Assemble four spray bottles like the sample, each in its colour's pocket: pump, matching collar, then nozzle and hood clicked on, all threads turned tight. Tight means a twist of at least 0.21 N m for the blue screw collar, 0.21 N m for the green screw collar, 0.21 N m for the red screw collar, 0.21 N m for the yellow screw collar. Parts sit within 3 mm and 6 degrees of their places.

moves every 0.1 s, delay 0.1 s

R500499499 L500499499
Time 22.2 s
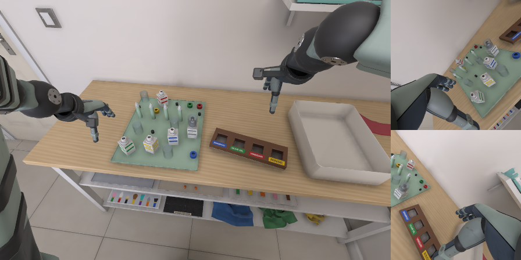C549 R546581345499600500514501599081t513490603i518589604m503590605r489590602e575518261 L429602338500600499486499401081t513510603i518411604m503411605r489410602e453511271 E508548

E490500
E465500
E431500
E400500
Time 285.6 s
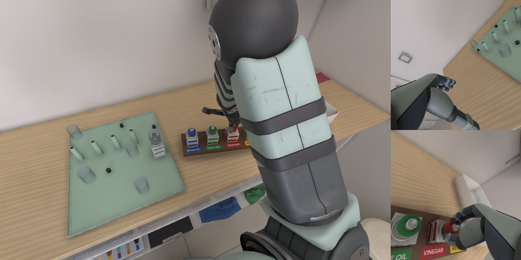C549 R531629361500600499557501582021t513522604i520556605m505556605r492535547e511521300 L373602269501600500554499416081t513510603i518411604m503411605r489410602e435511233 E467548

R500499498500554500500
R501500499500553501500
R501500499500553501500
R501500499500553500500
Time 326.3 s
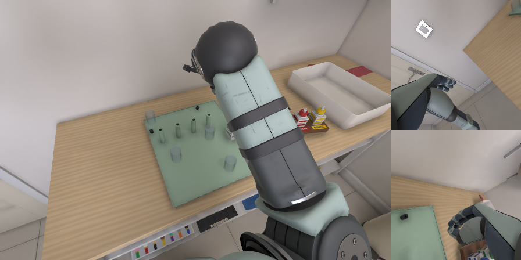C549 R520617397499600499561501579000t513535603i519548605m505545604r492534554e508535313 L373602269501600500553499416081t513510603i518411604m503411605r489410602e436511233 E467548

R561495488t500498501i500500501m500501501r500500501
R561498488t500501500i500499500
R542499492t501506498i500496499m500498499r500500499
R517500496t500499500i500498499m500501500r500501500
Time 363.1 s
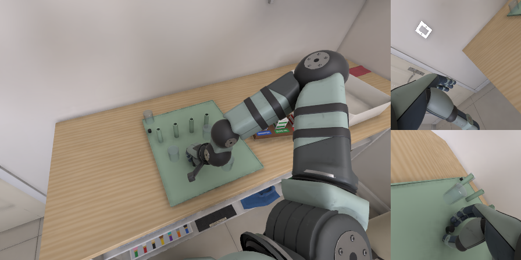C549 R495648334499600500447499585028t513519604i519560605m505559605r492534555e558552327 L373602269501600500553499416081t513510603i518411604m503411605r489410602e435511233 E467548

Re484482496
Re476475494
Re472473492
Re469474491
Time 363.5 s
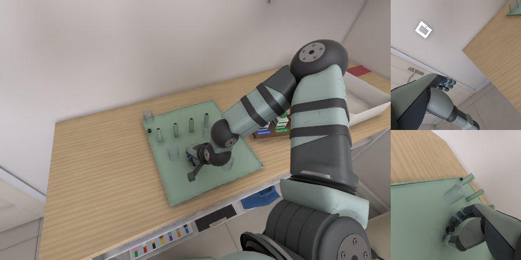C549 R495648334499600500447500585028t513519604i519560605m505559605r492534555e552545325 L373602269501600500554499416081t513510603i518411604m503411605r489410602e435511233 E467548

R501499500e467477490
Re465479488
Re462482487
R500499499e461485485
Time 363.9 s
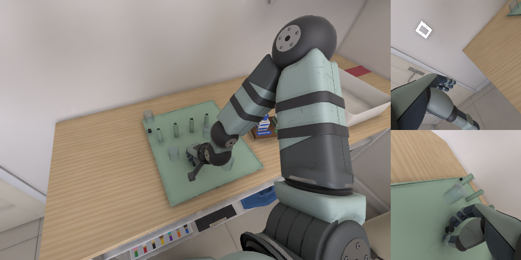C549 R495648334499600500447500585028t513519604i519560605m505559605r492534555e538535321 L373602269501600500554499416081t513510603i518411604m503411605r489410602e435511233 E467548

R500498499501500500500e460488484
Re459492483
Re459496483
R500499500e459500482
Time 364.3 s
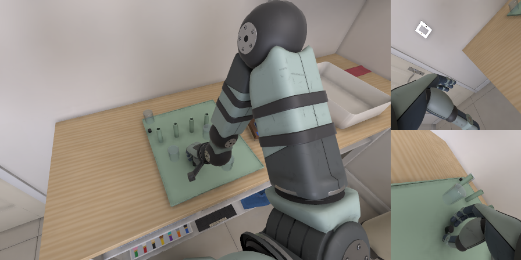C549 R495647334500600501447499585028t513519604i519560605m505559605r492534555e521529314 L373602269501600500554499416081t513510603i518411604m503411605r489410602e435511233 E467548

Re459503482
Re460507481
Rt500501500i500499500m500498500e466509483
R501499499t500504500i500496500m500495500
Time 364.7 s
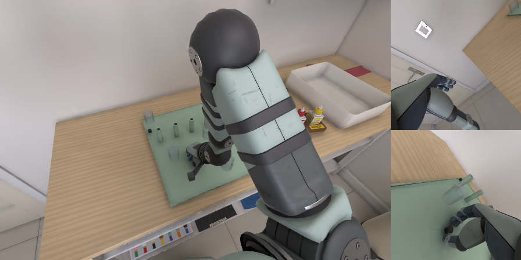C549 R495648334500600500447500585028t513519604i519560605m505559605r492534555e504531306 L373602269501600500554499416081t513510603i518411604m503411605r489410602e435511233 E467548

Rm500495500
Rt500504500i500496500m500495500
R501499500t500503500i500496500m500495500
Rt500503500i500496500m500495500
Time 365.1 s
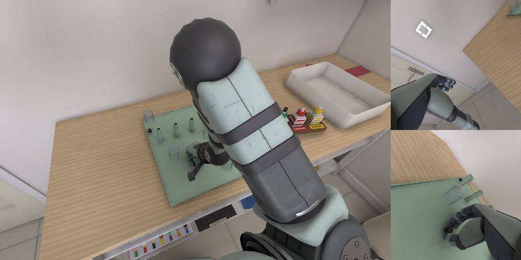C549 R495647334500600500447500585020t513523604i519556605m505554605r492534555e499532304 L373602269501600500553499416081t513510603i518411604m503411605r489410602e435511233 E467548

Rt500503500i500496500m500495500
Rt500503500i500496500
Rt500504500i500496500
Rt500499500i500499500
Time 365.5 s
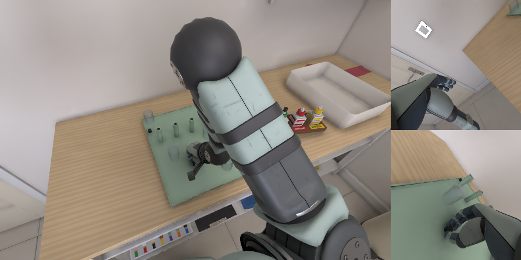C549 R495647334500600500447500585012t513526604i520551605m505549606r492534555e500531303 L373602269501600500553499416081t513510603i518411604m503411605r489410602e435511233 E467548

R501497499t500504499m500497499r500500499
R501489499t501508498i500498499m500495498r500500498
R503478500500501500500t501510497i499497499r500500497
R507467501500503500500t501510497i499495498m500495498
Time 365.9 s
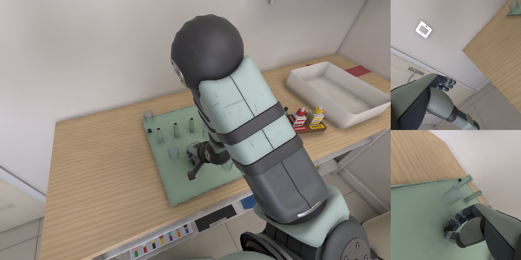C549 R495645334500600500447499585010t513527604i520550605m505547605r492534555e500530302 L373602269501600500554499416081t513510603i518411604m503411605r489410602e435511233 E467548

R512459503500505500500i499494498r500500498
R523455509500507500500t500508498r500500498
R535456514500509500500m499496498r500500498e530473474
R545463519500511501500r500500498e531480484
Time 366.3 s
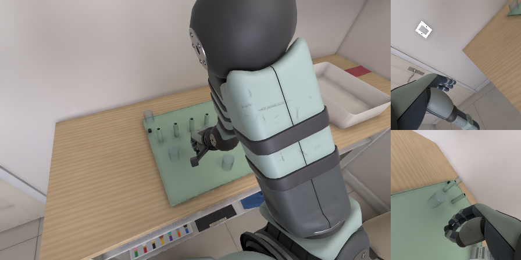C549 R501629337500600501453499588008t513528604i520550605m506546605r492534552e509517290 L373602269501600500554499416081t513510603i518411604m503411605r489410602e436511233 E467548

R551472522500512500500e533487495
R554482524499512500500r500500498e527494505
R555488525499512500500e510503514
R556492525500513500500t501510497r500501498e507507520
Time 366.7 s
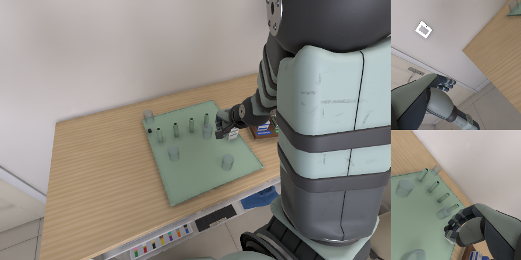C549 R521617346499600500469500595008t513528604i520550605m505546605r492534550e522510287 L373602269501600500553499416081t513510603i518411604m503411605r489410602e435511233 E467548

R556495525501513499500t501511496i499494498m500496498e518506522
R557498525500513500500t501512496e527507522
R558499525500512500500i499493498m500495498r499501499
R558500525500512500500t501512496
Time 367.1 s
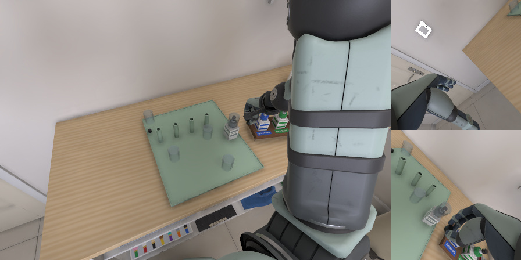C549 R545615358499600500487500599007t513528604i520550605m505546605r492535548e530513295 L373602269501600500553499416081t513510603i518411604m503411605r489410602e435511233 E467548

R556500525500513500500
R556500525500513500500r500501500
R555499525501513499500i498492497
R556500524501513499500
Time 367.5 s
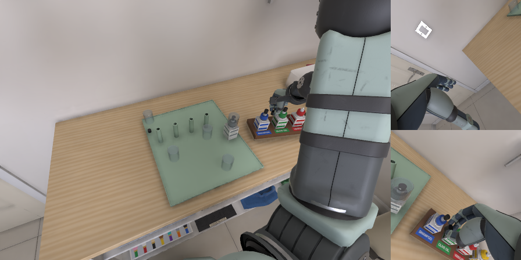C549 R570615369499600499506501600007t513529604i520550605m505546605r491536547e543518303 L373602269501600500553499416081t513510603i518411604m503411605r489410602e435511233 E467548

R554501523500512500500
R549502521500511500500
R542503518500510500500
R531504514501507499500
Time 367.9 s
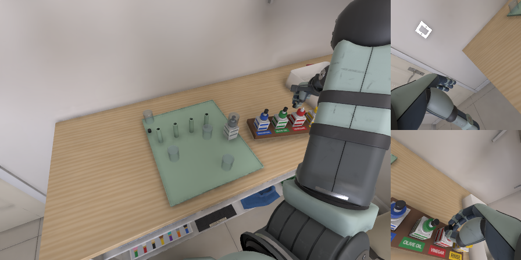C549 R593616379499600499524501597007t513528604i519550605m505546605r491536547e555526310 L373602269501600500553499416081t513510603i518411604m503411605r489410602e435511233 E467548

R520504508501504499500
R509502503
R502500500500501500500
hold
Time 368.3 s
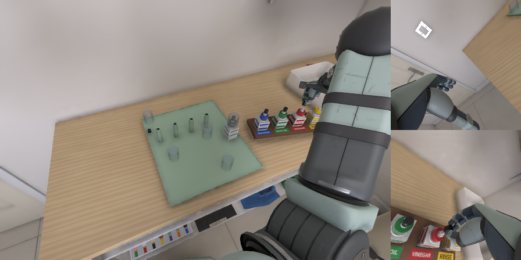C549 R603618384499600500531500595007t513528604i519550605m505546605r491536547e560531313 L373602269501600500553499416081t513510603i518411604m503411605r489410602e435511233 E467548

hold
R500502496501500499500
R501506494501499499500
R501509495
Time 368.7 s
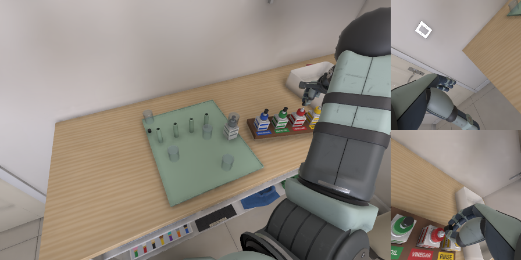C549 R603618384500600500531500595007t513528604i519550605m505546605r491536547e560531313 L373602269501600500554499416081t513510603i518411604m503411605r489410602e435511233 E467548

R501509497
R500505499
hold
hold
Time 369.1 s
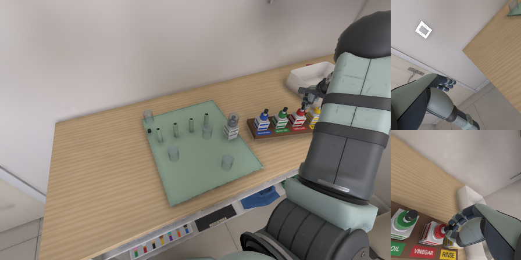C549 R603622383500600500531499595007t513528604i519550605m505545605r491536547e561532314 L373602269501600500554499416081t513510603i518411604m503411605r489410602e435511233 E467548

hold
Rt500510497i499494498m500497499
R499501499500501500500t500503499i500498499m500499499
Rt500499500i500501500m500501500
hold
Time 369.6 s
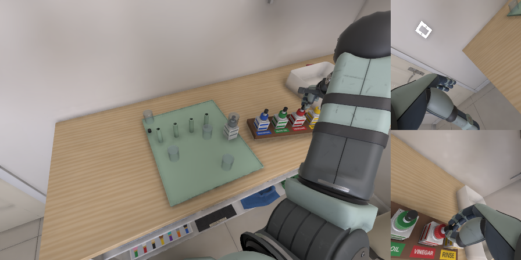C549 R603622383500600501531499595008t513528604i520550605m505546605r491536547e561533314 L373602269501600500554499416081t513510603i518411604m503411605r489410602e435511233 E467548

Ri500501500m500501500
R500498499t500499500i500501500m500501500
R500489498t500497500i500503500m500504500
R497481498501499500500t500493500i500507500m500510500r500499502
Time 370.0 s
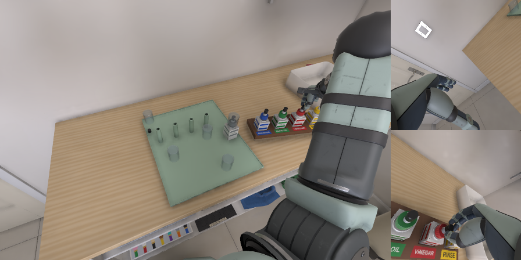C549 R603622383500600500531500595011t513526604i520551605m505547605r491536547e561533314 L373602269501600500553499416081t513510603i518411604m503411605r489410602e435511233 E467548

R484478497501498500500t500493500i500507500m500512500r500499504
R470481496500497500500t500496500m500509500r500499504
R454487496501496500500r500499505
R443493496501495500500r500499504
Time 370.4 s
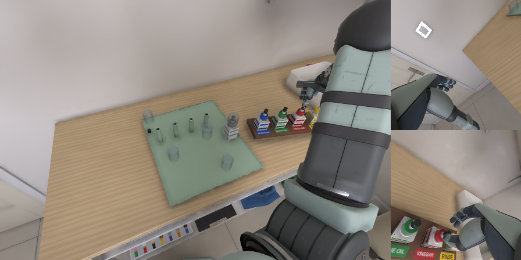C549 R596614382500600501529499596026t512520604i520558605m505558605r491535550e555527311 L373602269501600500554499416081t513510603i518411604m503411605r489410602e434511233 E467548

R438496496501494499500r500499504
R438498496501494500500
R438498495501494500500
R438498495501494500500
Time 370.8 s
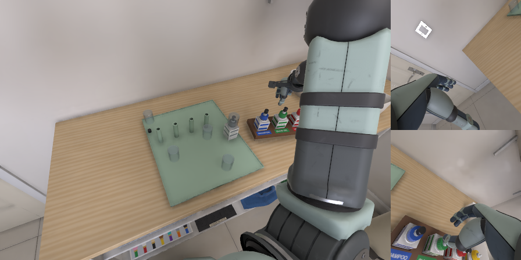C549 R571613381501600503521497598027t512519604i520559605m505560605r491534555e540521308 L373602269501600500554499416081t513510603i518411604m503411605r489410602e435511233 E467548

R438499495501494500500
R438499496501494500500
R438499496501494500500e460502489
R438499495501494500500
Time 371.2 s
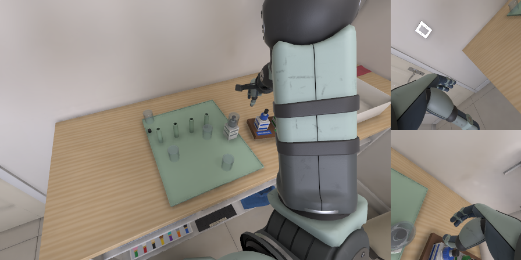C549 R545613380501600504512496599027t512519604i520559605m505560605r491534555e524519303 L373602269501600500554499416081t513510603i518411604m503411605r489410602e435511233 E467548

R438499495501494500500
R438499495501494500500
R438499496502494500500
R439499496502494501500e479505489
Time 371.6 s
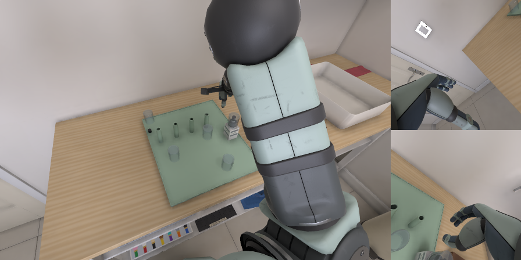C549 R518613378501600505503495600027t512519604i520559605m505560605r491534555e508520297 L373602269501600500554499416081t513510603i518411604m503411605r489410602e435511233 E467548

R439500496501494501500e491502494
R439501496501494500500e495503499
R439503496501494500500e494506503
R439506496501494500500e491511508
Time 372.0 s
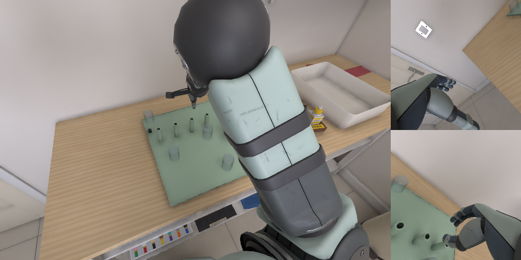C549 R491613377500600507494493600027t512519604i520559605m505560605r491534555e502522293 L373602269501600500554499416081t513510603i518411604m503411605r489410602e435511233 E467548

R440512497501494501500e488516512
R442518496501494501500e485522515
R446527496502495500500e482529517
R453534497502495500500e482535520
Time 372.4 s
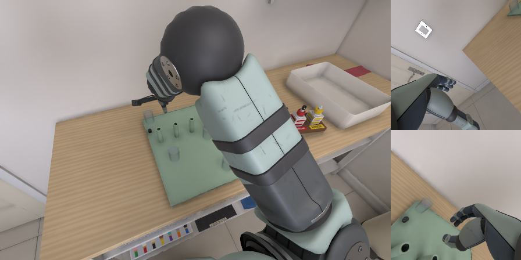C549 R464618375498600508485492599027t512519604i520559605m505560605r491534556e497528297 L373602269501600500554499416081t513510603i518411604m503411605r489410602e436511233 E467548

R466539498501496501500e483536518
R479540499501497501500e484535514
R489534499
R496524499500498500500
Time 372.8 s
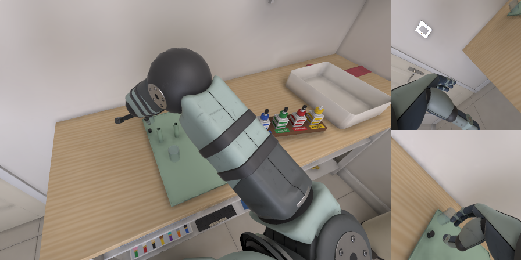C549 R449635375498599510480490597027t512519604i520559605m505560605r491534556e490542304 L373602269501600500554499416081t513510603i518411604m503411605r489410602e436511233 E467548

R500512499
hold
hold
hold
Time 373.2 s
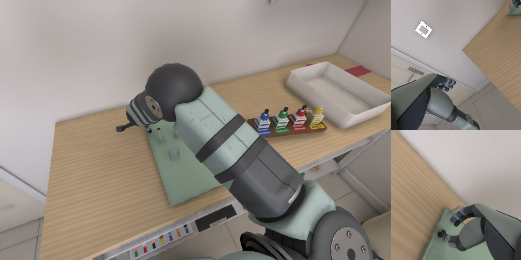C549 R447641374498600510478490597027t512519604i520559605m505560605r491534556e488547305 L373602269501600500554499416081t513510603i518411604m503411605r489410602e436511233 E467548

hold
R502499500
R503499501
hold
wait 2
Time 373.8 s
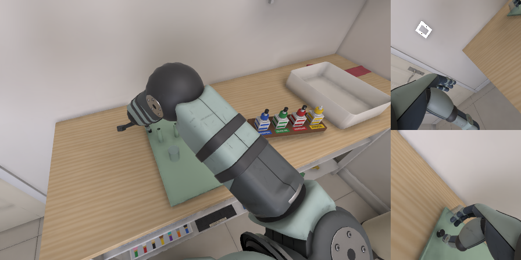C549 R448641375498600510478490597027t512519604i520559605m505560605r491534556e489547306 L373602269501600500553499416081t513510603i518411604m503411605r489410602e436511233 E467548

R501506498500500501500
R501513498499500501500
R501517498e501513509
R501515499e503513511
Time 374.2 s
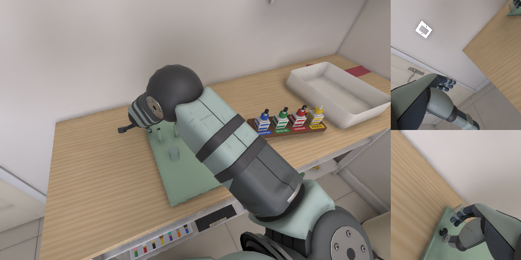C549 R448644374497600509479491597027t512519604i520559605m505560605r491534556e488549307 L373602269501600500554499416081t513510603i518411604m503411605r489410602e436511233 E467548

R501510499
R501503500
hold
hold
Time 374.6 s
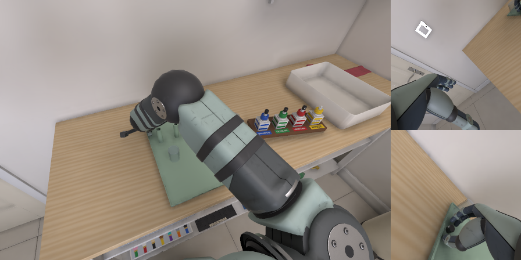C549 R448649374497600509479491597028t512519604i520559605m505560605r491534556e489552309 L373602269501600500554499416081t513510603i518411604m503411605r489410602e436511233 E467548

Rt500501500i500499500m500499500
R502499500t500504500i500496500m500496500
Rt500504500
Rt500504500i500496500m500496500
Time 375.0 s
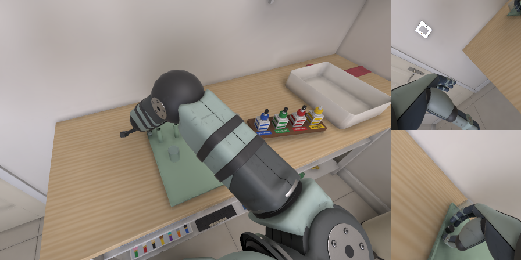C549 R448649374497600509479491597025t513520604i520558605m505558605r491534556e489552309 L373602269501600500554499416081t513510603i518411604m503411605r489410602e436511233 E467548

Rt500504500i500496500m500496500
Ri500496500m500496500
Rt500503500i500496500m500496500
R501497500t500503500i500496500m500496500
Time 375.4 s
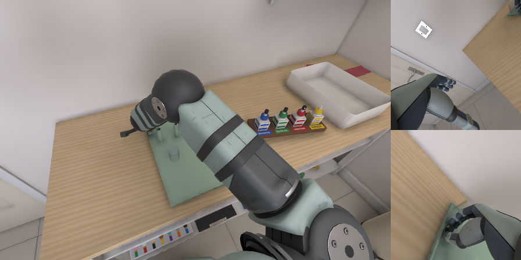C549 R448649374497600509479491597015t513525604i520553605m505553605r491534556e489552309 L373602269501600500554499416081t513510603i518411604m503411605r489410602e436511233 E467548

R501489499t500504500i500496500m500496500
R503479499t500502500i500499500m500496500
R507467499500501500500t500503499i500499499m500500499
R513458500500502500500t501508497i499497498m500499498r500500498
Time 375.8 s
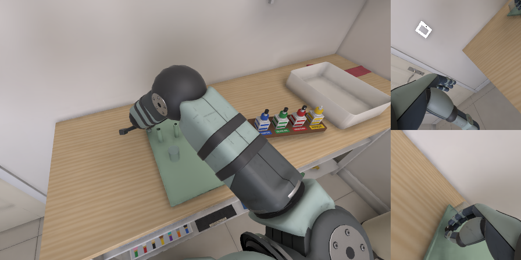C549 R448644374497600509478491597010t512527605i520550606m505549605r491534556e490548308 L373602269501600500553499416081t513510603i518411604m503411605r489410602e436511233 E467548

R526453501500504500500t501510497i499496498m500498498
R539455501500504500500i499495499m500497499r500500497
R550463502500505500500m500496499
R556472503500505500500i499494499r500500498
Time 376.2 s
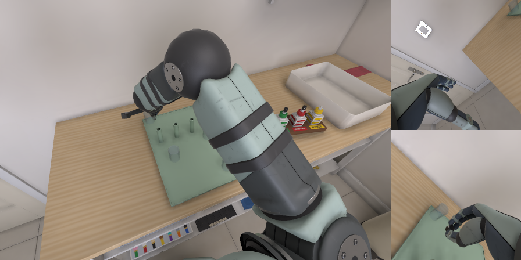C549 R458626375497600510483490598009t513529604i520550605m505550604r491534553e499533304 L373602269501600500553499416081t513510603i518411604m503411605r489410602e436511233 E467548

R560481504500505500500i499493498r500500498
R562487504500505500500
R563492503500506500500t501509497i499494498r500500498
R564496503500506500500
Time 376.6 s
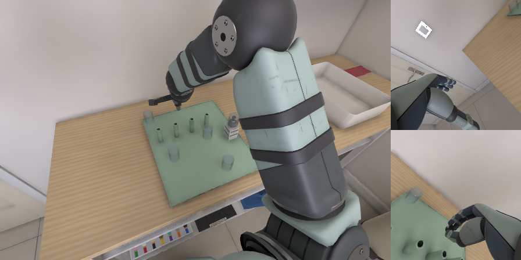C549 R483616377498599510490490599008t512528604i520549605m505549604r491534551e515522303 L373602269501600500553499416081t513510603i518411604m503411605r489410602e435511233 E467548

R564498503500505500500t502510497m500496499r500501498
R563499503500505499500r500501498
R563499503500506499500t502511497i499494498
R563499504500506500500r500501498
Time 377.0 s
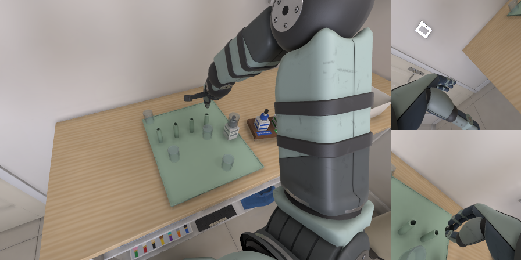C549 R510615378499599510498490599008t513529604i520549605m506549605r491535549e531518303 L373602269501600500553499416081t513510603i518411604m503411605r489410602e435511233 E467548

R562499504500505500500
R563500503500505500500t501511496i498493497m499495497r500501499
R563500503500505500500
R563499503500506500500t502512496m499495498e520504499
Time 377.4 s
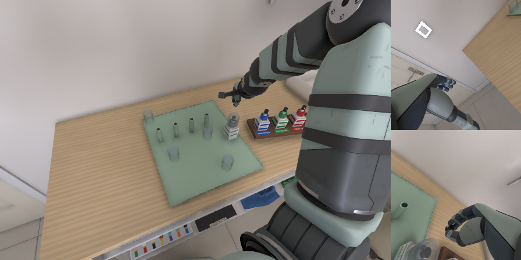C549 R537615380500599510506490599008t513529604i520549605m505549605r491536547e547518303 L373602269501600500553499416081t513510603i518411604m503411605r489410602e435511233 E467548

R562499503500506499500e501503503
R561498503501505499500e492505509
R561498503501505500500e497509512
R562498503501505500500e508512513
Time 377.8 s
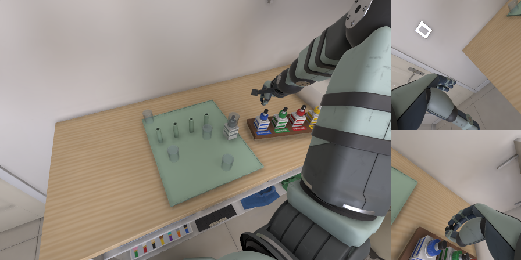C549 R564615382501599510514490598008t513529604i519549605m505548605r491536547e551519304 L373602269501600500554499416081t513510603i518411604m503411605r489410602e435511233 E467548

R563499502500506500500e521514510
R564499502500506500500
R563499502501505500500
R561500503501505499500e526522509
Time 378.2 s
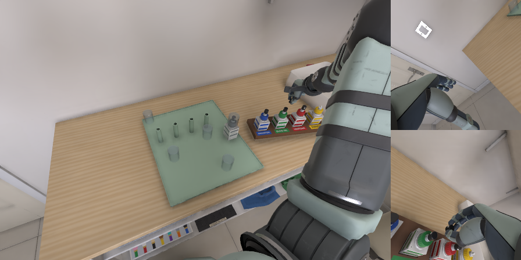C549 R591615384502599510523489597008t513529604i519549605m505548605r491536547e559525307 L373602269501600500553499416081t513510603i518411604m503411605r489410602e435511233 E467548

R555501503500505499500e522524510
R547502502500504499500e523523507
R535505501501503500500t500512496
R523506500501502500500
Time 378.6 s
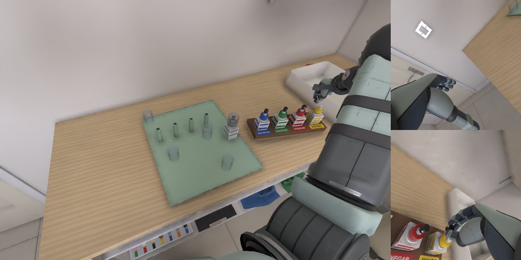C549 R616616386503599510529489595008t513529604i519549605m505548605r491536547e570534310 L373602269501600500553499416081t513510603i518411604m503411605r489410602e435511233 E467548

R511504499
hold
hold
hold
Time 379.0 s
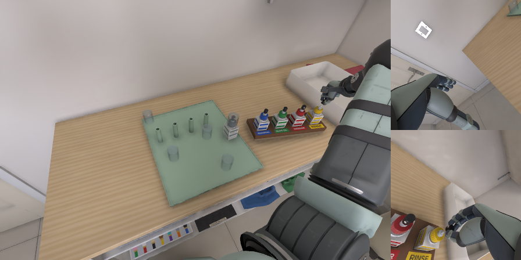C549 R622618386503599511531489595008t512529604i519549605m505548605r491536547e574538310 L373602269501600500554499416081t513510603i518411604m503411605r489410602e434511233 E467548

hold
hold
hold
R499498498
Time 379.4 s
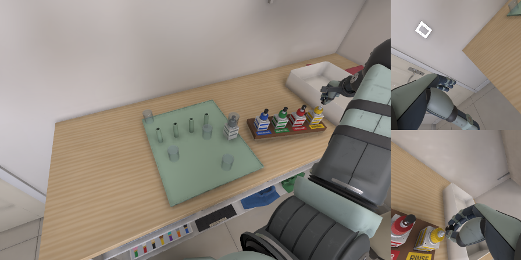C549 R622618386503599511531488595008t512529604i519549605m505548605r491536547e574538310 L373602269501600500554499416081t513510603i518411604m503411605r489410602e435511233 E467548

hold
hold
hold
R500504497499500500500
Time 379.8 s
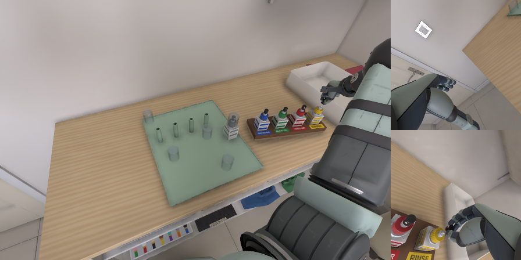C549 R622618386503599511531488595008t512529604i519549605m505548605r491536547e574538310 L373602269501600500553499416081t513510603i518411604m503411605r489410602e435511233 E467548

R499508497
R499510497499500500500
R500508498
R500504499
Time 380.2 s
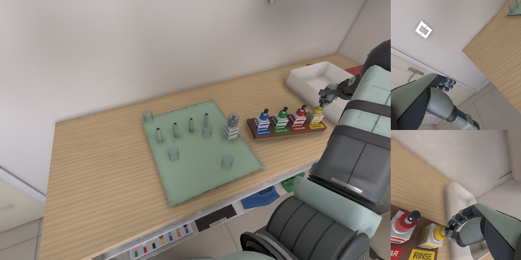C549 R621621385504599509531490595007t512529604i519549605m505548605r491536547e575539311 L373602269501600500554499416081t513510603i518411604m503411605r489410602e435511233 E467548

hold
hold
hold
hold
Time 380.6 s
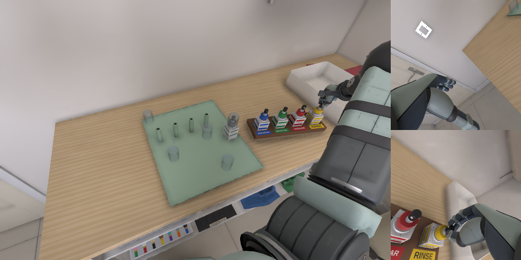C549 R622622385504599510531490595007t512529604i519549605m504548605r491536547e575540312 L373602269501600500554499416081t513510603i518411604m503411605r489410602e435511233 E467548

R499500498500501501500t501506498i500496499m500498499
Rt501500500i500500501m500499500
Rt500499500i500501500m500501500
R500500499
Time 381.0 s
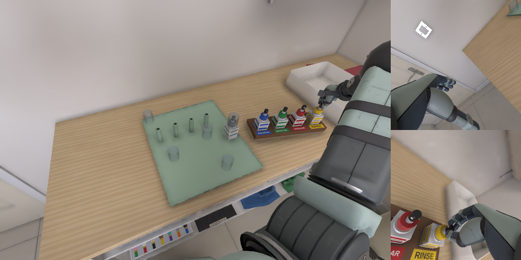C549 R621622385503600509532490594009t512528604i520550606m504549605r491536547e575539311 L373602269501600500554499416081t513510603i518411604m503411605r489410602e435511233 E467548

Rt500499500i500501499m500501500
R500498499t500499500i500501500m500501500
R500490499t500495500i500505500m500506500
R499482499501499499500t500492500i500508500m500510500r500499504
